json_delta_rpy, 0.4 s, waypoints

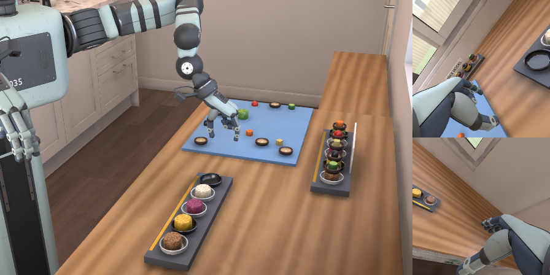R 511 -235 285, 0 0 -100, 100 0 0, 81, tips 13 -10 103, 18 89 104, 3 90 105, -11 90 102. L 466 337 79, 0 0 -100, -91 -41 0, 34, tips 12 -7 104, 13 -72 105, 5 -36 62, -8 -34 55. Base. Camera 1221 -558 639, -61 66 -43, 74 67 0

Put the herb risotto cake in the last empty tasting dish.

{"right": {"position": {"x": -0.2, "y": 0.7, "z": 0.3}}, "left": {"position": {"x": -76.2, "y": 146.2, "z": 0.3}, "rotation": {"roll": 0.2, "pitch": -0.1, "yaw": 11.7}, "thumb": {"thumb_x": 0.1, "thumb_y": 0.3, "thumb_z": 0.0}, "index": {"index_x": 0.0, "index_y": -0.2, "index_z": 0.0}, "middle": {"middle_x": 0.0, "middle_y": -0.2, "middle_z": -0.4}, "ring": {"ring_x": 0.0, "ring_y": 0.1, "ring_z": -0.4}}, "base": {"forward": -0.1, "left": 0.0, "turn_left": 0.0}}
